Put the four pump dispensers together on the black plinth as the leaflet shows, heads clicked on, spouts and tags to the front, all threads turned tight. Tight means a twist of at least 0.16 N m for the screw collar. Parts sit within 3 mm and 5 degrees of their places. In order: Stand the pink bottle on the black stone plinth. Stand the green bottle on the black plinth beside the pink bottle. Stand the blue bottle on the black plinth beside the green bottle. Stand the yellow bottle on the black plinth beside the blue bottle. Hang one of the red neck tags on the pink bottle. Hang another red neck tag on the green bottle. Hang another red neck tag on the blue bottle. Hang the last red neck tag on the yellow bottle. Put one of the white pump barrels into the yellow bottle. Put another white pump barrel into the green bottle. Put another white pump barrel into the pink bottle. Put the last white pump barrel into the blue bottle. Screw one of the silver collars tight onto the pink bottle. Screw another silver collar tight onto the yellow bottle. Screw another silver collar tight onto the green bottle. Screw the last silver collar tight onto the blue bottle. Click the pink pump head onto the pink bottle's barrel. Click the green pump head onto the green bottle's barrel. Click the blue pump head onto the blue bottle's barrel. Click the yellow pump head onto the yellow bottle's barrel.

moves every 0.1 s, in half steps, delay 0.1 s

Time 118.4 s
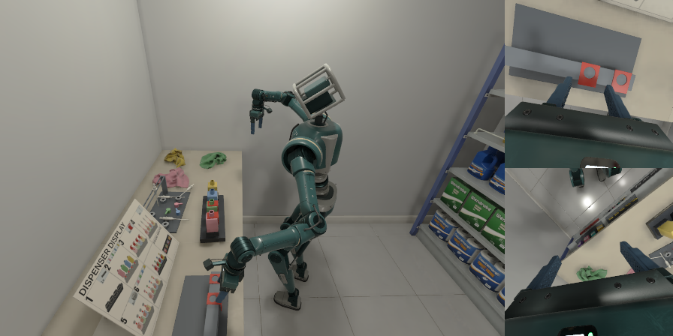C530 R512633598500600500460500408110e563594650 L478691374463593498495500600060e562652414

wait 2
L501516502501500502500
L503532501500500504500
L504542500
L503542501
L498534501
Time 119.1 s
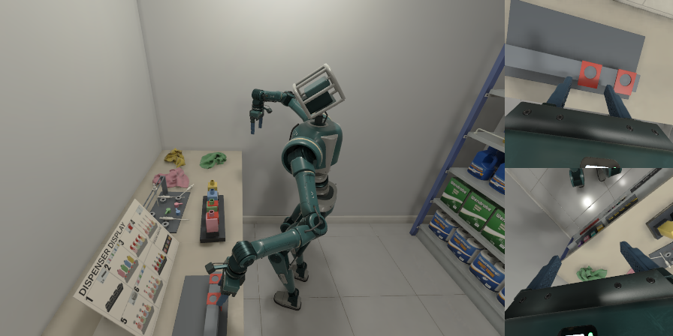C530 R512633598500600500460500408110e563594650 L478697374461592498495500600060e563655415

L500524500
L500512500
hold
hold
L500500500500500500475
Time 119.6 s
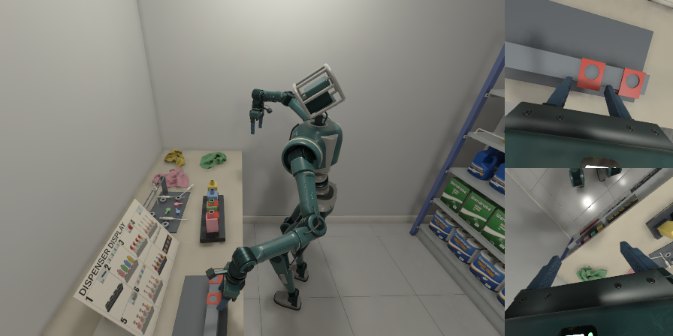C530 R512633598500600500460500408110e563594650 L478702374461592498495500600060e563656416

hold
hold
hold
hold
hold
